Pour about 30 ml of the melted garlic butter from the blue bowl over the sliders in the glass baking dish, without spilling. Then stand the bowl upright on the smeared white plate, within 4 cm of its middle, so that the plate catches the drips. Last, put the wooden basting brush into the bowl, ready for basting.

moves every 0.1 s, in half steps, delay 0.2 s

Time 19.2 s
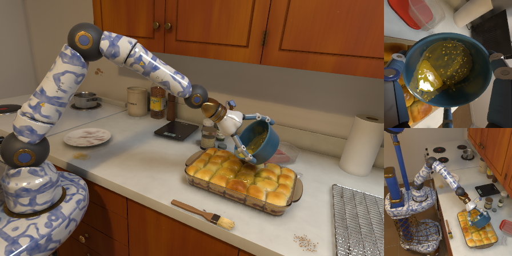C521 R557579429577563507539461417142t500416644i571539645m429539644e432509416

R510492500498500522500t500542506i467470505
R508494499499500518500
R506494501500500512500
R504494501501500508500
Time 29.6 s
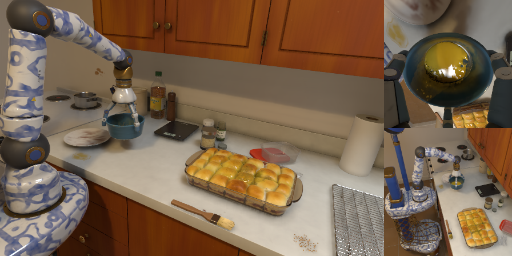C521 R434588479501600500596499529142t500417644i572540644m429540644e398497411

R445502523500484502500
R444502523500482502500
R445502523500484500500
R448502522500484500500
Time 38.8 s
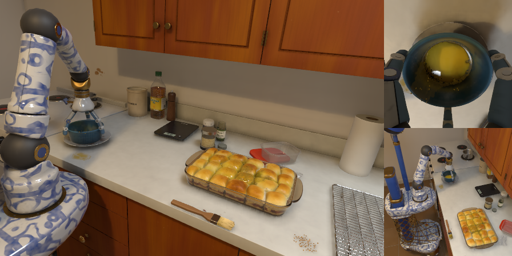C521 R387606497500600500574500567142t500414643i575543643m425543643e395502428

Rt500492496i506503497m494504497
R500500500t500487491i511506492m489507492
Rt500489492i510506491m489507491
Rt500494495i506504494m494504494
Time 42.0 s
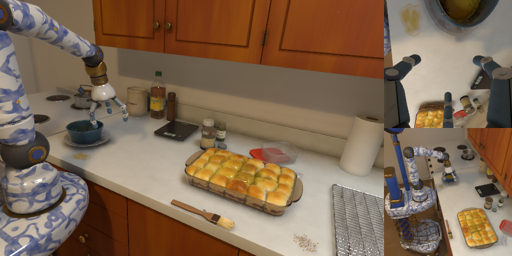C521 R427583472515597520563475573106t500437647i552530647m448530647e386496390

R555498462502498490500t500508500i495497500m505497500
R553500462502498490500t500508500i496497500m504498500
R551500460501498492500t500508500i496497500m504498500
R549500459501498492500t500508500i496497500m504498500
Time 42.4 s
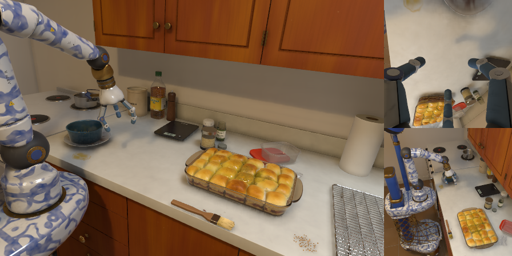C521 R438583464521595522560470574088t500446647i544525647m456526647e384496386

R549500459501498492500t500503500i491495499m510494499
R548502457499498492500t500516497i476486494m524486494
R544504455497498493500t500503500i497499500m503498500
R542504452497498493500t500504499i498499500m501499500
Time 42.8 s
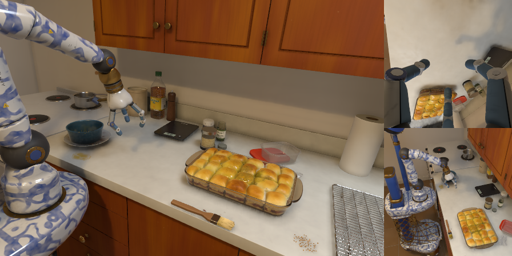C521 R448583457524594523557467575068t500453647i535520646m466520646e383497384

R542504452497496493500t500500501i507504503m493504503
R541506450495496493500
R537508449493498493500
R537508447491498494500t500501500
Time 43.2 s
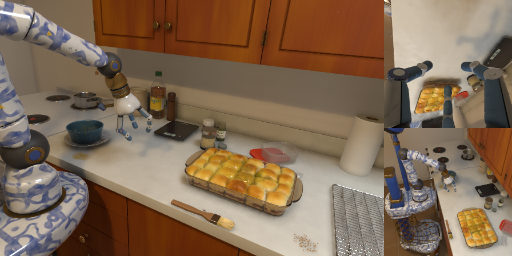C521 R457584447528593522554466577064t500459646i534520647m466520647e382497382

R535508447491498494500t500502500i498499500m503499500
R535510447491498494500t500503500i495497499m505497499
R533510447491498494500t500513497i483490495m517490495
R533510445491498494500t500501500i498499500m502499500
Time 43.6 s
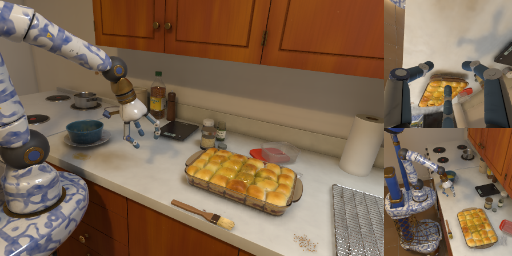C521 R466586434531593517551468580058t500461646i532518646m469518646e383497382

R533510445491498494500t500509498i490494497m510494497
R533510445490498496500t500499501i505503502m495503502
R533508445490498496500t500501501
R533508445491498494500i505503502
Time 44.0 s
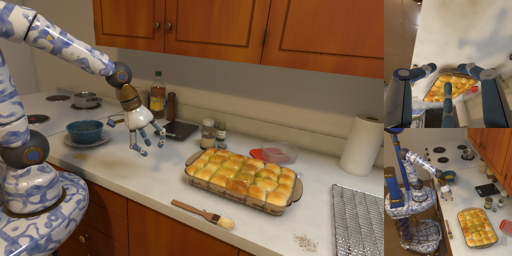C521 R473589422534593512548472583043t500468645i525514645m475514645e384497383

R533510447491498494500t500501501i501501501m499501501
R531510446489498494500t500503499i495497499m505497499
R533510449491498494500t500501500i499500500m501499500
R531508448491498494500
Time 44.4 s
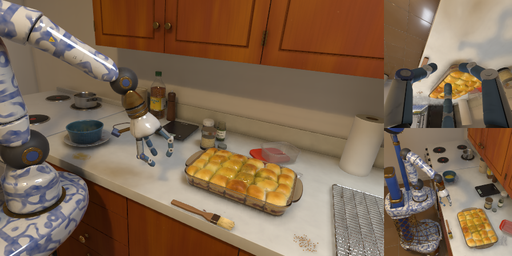C521 R480591412537593507545475586047t500468646i527516646m473516646e387496385

R533508449490498496500
R534510443490498496500
R536512441489498494500
R528508452491498494500
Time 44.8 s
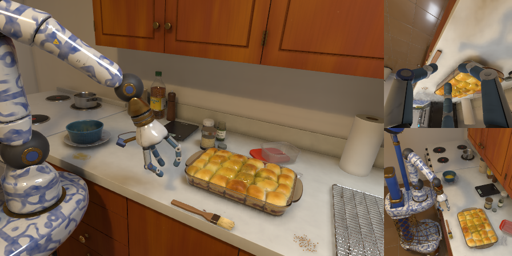C521 R487592401539592503543479588047t500468646i527516646m473515646e391496389

R519504469
R509502485496500497500
R503502494
R500500500
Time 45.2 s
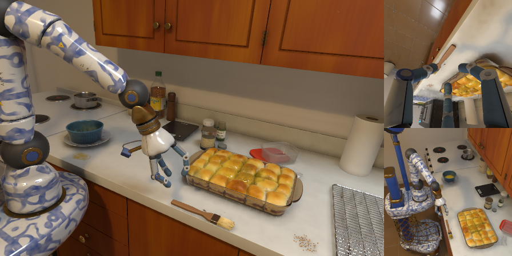C521 R491594393542591499542482589047t500468646i527516646m473515646e395496392

hold
hold
hold
hold
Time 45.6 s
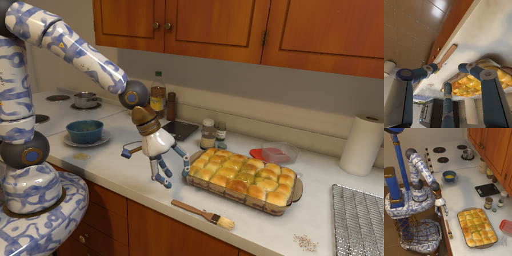C521 R491594393542591499542482589047t500468646i527516646m473515646e395496392

R502502502
hold
hold
hold
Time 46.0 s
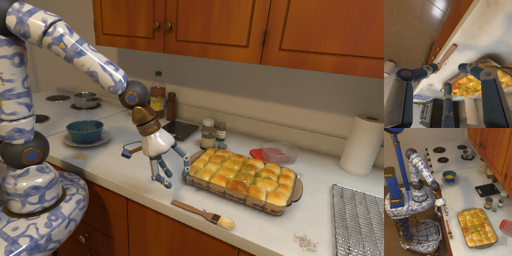C521 R492594394542591499542482589047t500468646i527516646m473515646e395496392

hold
hold
hold
hold
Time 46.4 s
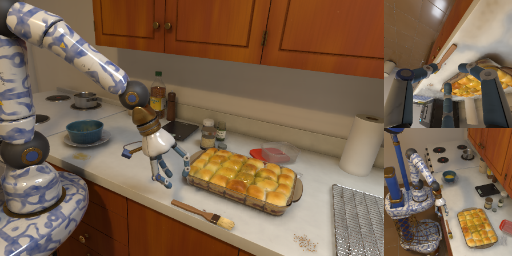C521 R492594394542591499542482589047t500468646i527516646m473515646e395496392

hold
hold
hold
hold
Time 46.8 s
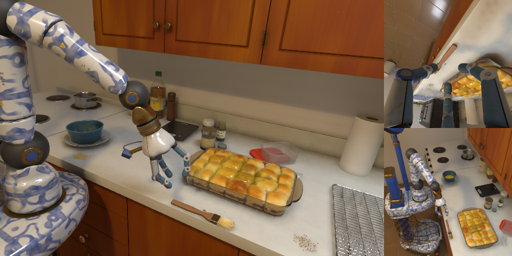C521 R492594394542591499542482589047t500468646i527516646m473515646e395496392

hold
hold
hold
hold
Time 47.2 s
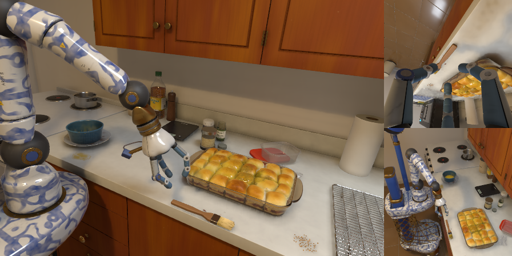C521 R492594394542591499542482589047t500468646i527516646m473515646e395496392

hold
hold
hold
hold
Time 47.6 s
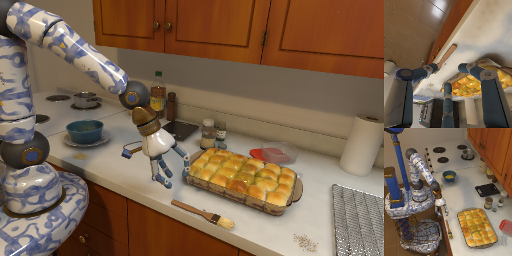C521 R492594394542591499542482589047t500468646i527516646m473515646e395496392

hold
hold
hold
hold
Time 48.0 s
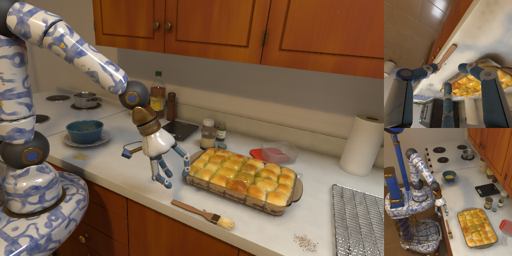C521 R492594394542591499542482589047t500468646i527516646m473515646e395496392

hold
hold
hold
hold
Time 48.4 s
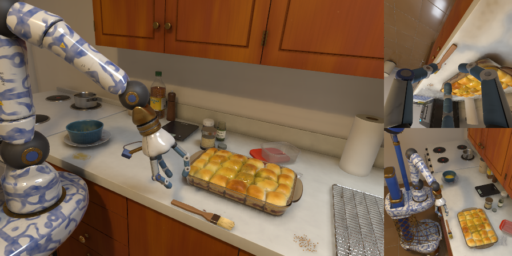C521 R492594394542591499542482589047t500468646i527516646m473515646e395496392

hold
hold
hold
hold
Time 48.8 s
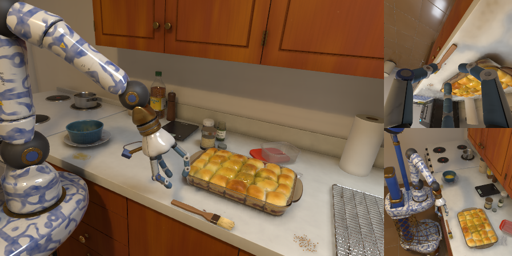C521 R492594394542591499542482589047t500468646i527516646m473515646e395496392

hold
hold
hold
hold
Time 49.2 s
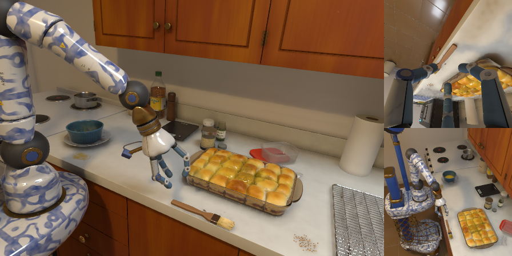C521 R492594394542591499542482589047t500468646i527516646m473515646e395496392

hold
hold
hold
hold
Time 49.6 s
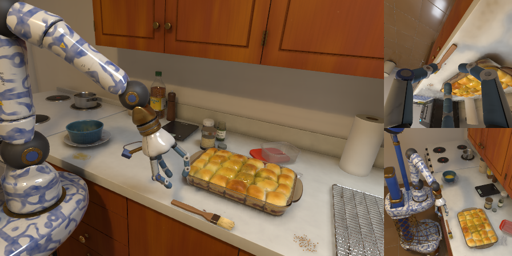C521 R492594394542591499542482589047t500468646i527516646m473515646e395496392

hold
hold
hold
hold
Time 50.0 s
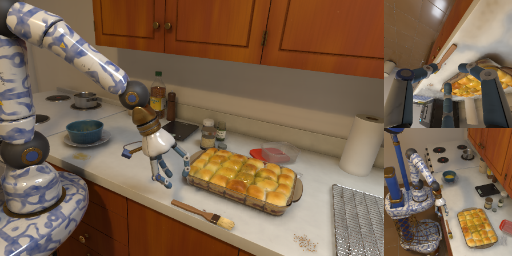C521 R492594394542591499542482589047t500468646i527516646m473515646e395496392

hold
hold
hold
hold
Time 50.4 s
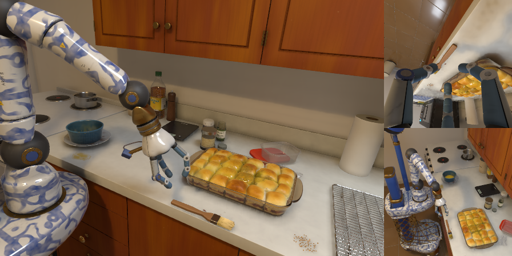C521 R492594394542591499542482589047t500468646i527516646m473515646e395496392

hold
R504504501501500506500
R508510499500500512500
R516522501501500520500
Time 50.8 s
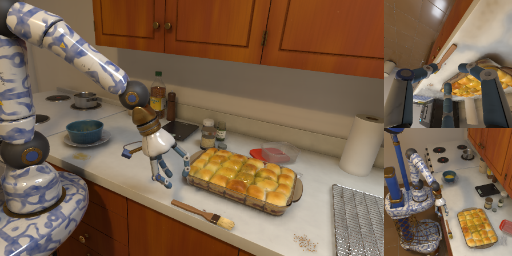C521 R492594394541591499542482589047t500468646i527516646m473515646e396496393

R522530502502500527500
R524530504502500525500
R522526504500500522500
R518522501501500520500
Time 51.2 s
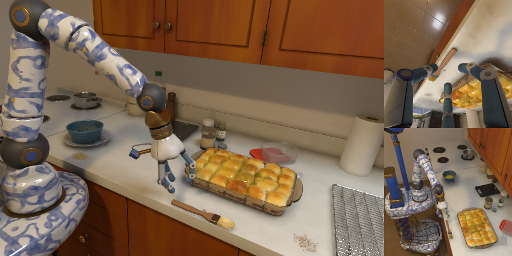C521 R496601394523597499545490589047t500468646i527516646m473515646e410498406

R518524501501500520500
R520534501502500523500
R522542500502500523500
R518546499501500518500
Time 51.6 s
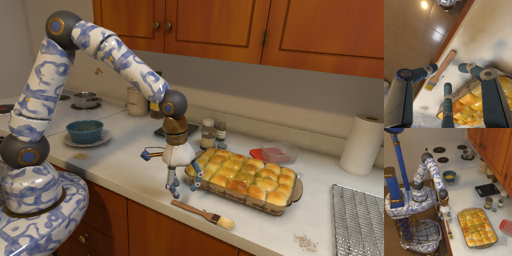C521 R499606395509600500546496589047t500468646i527516646m473515646e424505414

R510542500500500510500
R504528499
R502518498
R500508500500500500500
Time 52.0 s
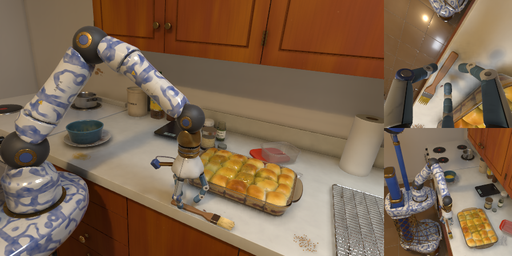C521 R501614395500600500546500589047t500468646i527516646m473515646e434511417

R500502500
hold
hold
hold
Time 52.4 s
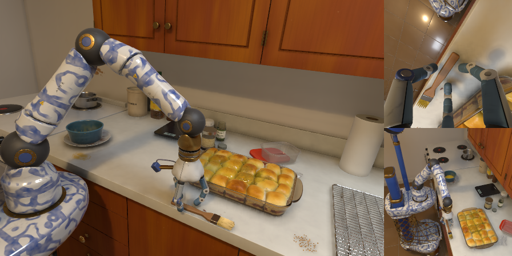C521 R502615394499600500546500589047t500468646i527516646m473515646e435511417

hold
hold
hold
R500502500
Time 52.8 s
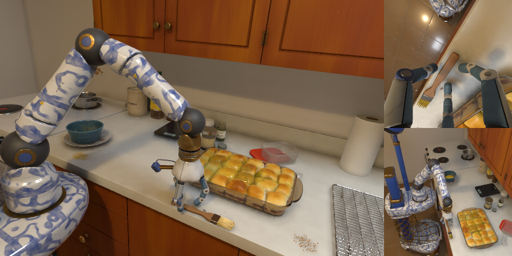C521 R502615394500600500546500589047t500468646i527516646m473515646e435511417

R500506500
R500510500
R500510500
R500512500
